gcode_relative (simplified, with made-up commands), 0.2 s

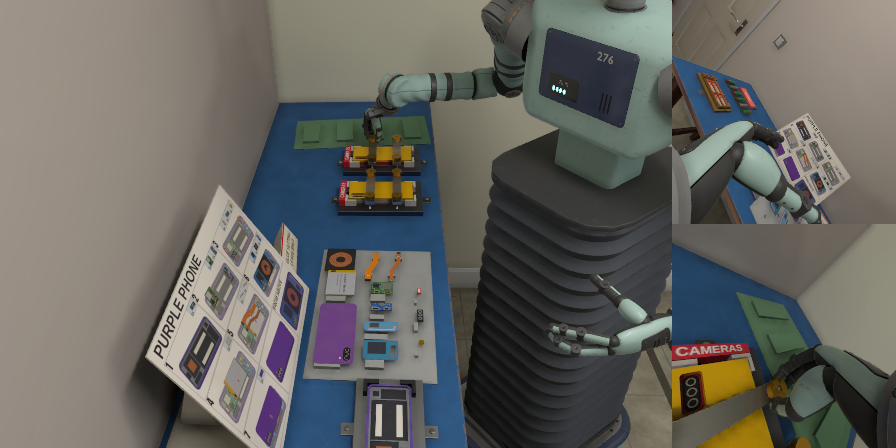R 93 -610 872, 1 1 -100, -11 -99 -1, 16, tips 9 25 104, 21 55 105, 4 54 104. L 417 292 1109, 17 -98 6, -94 -15 29, 81, tips 13 10 103, 18 -89 104, 3 -89 105. Base. Camera 984 622 1688, -42 -69 -59, -83 55 -5

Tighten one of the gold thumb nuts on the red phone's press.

T1 G91 G1 X-0.1 Y-0.7 Z0.9 A0.1 B0.4 C-11.3 S1.4
T2 G91 G1 X-0.4 Y0.0 Z0.1
